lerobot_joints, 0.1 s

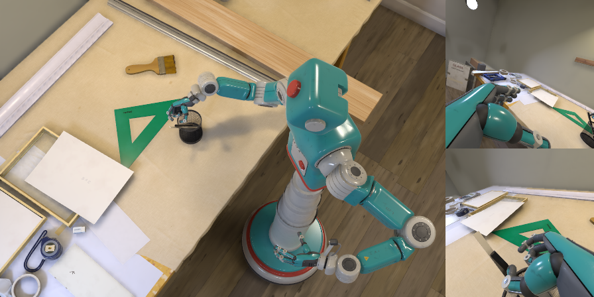R joints 0 30 30 105 55 -64 50, 357 -301 123, 50 67 -56, 70 -69 -19, 12, tips 10 15 72, 11 45 73, 4 28 49, -7 27 43, -14 25 39. L joints -67 50 61 130 -27 40 172, 227 221 246, 18 -95 -24, -98 -16 -12, 63, tips 10 8 81, 14 -69 82, 3 -70 83, -8 -70 80, -19 -69 68. Torso joints 424. Camera 527 479 1510, -18 -41 -90, -92 39 0
{"right_j1.pos": 0.3, "right_j2.pos": 29.7, "right_j3.pos": 29.9, "right_j4.pos": 104.7, "right_j5.pos": 54.8, "right_j6.pos": -63.8, "right_j7.pos": 50.0, "right_grip.pos": 18, "right_thumb_x.pos": 10.5, "right_thumb_y.pos": 15.5, "right_thumb_z.pos": 72.1, "right_index_x.pos": 11.2, "right_index_y.pos": 45.4, "right_index_z.pos": 72.9, "right_middle_x.pos": 4.2, "right_middle_y.pos": 28.5, "right_middle_z.pos": 48.9, "right_ring_x.pos": -6.6, "right_ring_y.pos": 27.0, "right_ring_z.pos": 42.9, "right_little_x.pos": -14.2, "right_little_y.pos": 25.5, "right_little_z.pos": 39.0, "left_j1.pos": -66.6, "left_j2.pos": 49.6, "left_j3.pos": 61.4, "left_j4.pos": 129.5, "left_j5.pos": -27.4, "left_j6.pos": 39.6, "left_j7.pos": 172.1, "left_grip.pos": 100, "left_thumb_x.pos": 10.0, "left_thumb_y.pos": 7.6, "left_thumb_z.pos": 81.3, "left_index_x.pos": 13.9, "left_index_y.pos": -69.4, "left_index_z.pos": 82.1, "left_middle_x.pos": 2.6, "left_middle_y.pos": -69.7, "left_middle_z.pos": 82.7, "left_ring_x.pos": -8.3, "left_ring_y.pos": -70.2, "left_ring_z.pos": 80.2, "left_little_x.pos": -18.6, "left_little_y.pos": -68.7, "left_little_z.pos": 67.6, "t1.pos": 424.5}

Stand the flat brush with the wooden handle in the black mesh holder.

{"right_j1.pos": 0.1, "right_j2.pos": 30.7, "right_j3.pos": 30.7, "right_j4.pos": 104.8, "right_j5.pos": 55.7, "right_j6.pos": -65.0, "right_j7.pos": 50.3, "right_grip.pos": 19, "right_thumb_x.pos": 10.5, "right_thumb_y.pos": 15.5, "right_thumb_z.pos": 72.1, "right_index_x.pos": 11.2, "right_index_y.pos": 45.5, "right_index_z.pos": 72.8, "right_middle_x.pos": 4.2, "right_middle_y.pos": 28.6, "right_middle_z.pos": 48.3, "right_ring_x.pos": -6.6, "right_ring_y.pos": 27.0, "right_ring_z.pos": 43.1, "right_little_x.pos": -14.1, "right_little_y.pos": 25.5, "right_little_z.pos": 39.0, "left_j1.pos": -66.6, "left_j2.pos": 49.6, "left_j3.pos": 61.4, "left_j4.pos": 129.5, "left_j5.pos": -27.4, "left_j6.pos": 39.6, "left_j7.pos": 172.1, "left_grip.pos": 100, "left_thumb_x.pos": 9.9, "left_thumb_y.pos": 7.6, "left_thumb_z.pos": 81.4, "left_index_x.pos": 13.9, "left_index_y.pos": -69.4, "left_index_z.pos": 82.1, "left_middle_x.pos": 2.6, "left_middle_y.pos": -69.7, "left_middle_z.pos": 82.7, "left_ring_x.pos": -8.3, "left_ring_y.pos": -70.2, "left_ring_z.pos": 80.2, "left_little_x.pos": -18.6, "left_little_y.pos": -68.6, "left_little_z.pos": 67.6, "t1.pos": 424.5}
